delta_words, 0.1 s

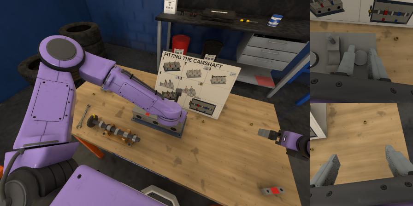R 465 441 202, 22 79 57, 93 0 -36, 94. L 121 507 363, 35 76 55, 85 0 -53, 28. Base. Head 22 50. Camera 617, 0 76 65, 100 0 0

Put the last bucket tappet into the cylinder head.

L down 7 close 28 B500500500
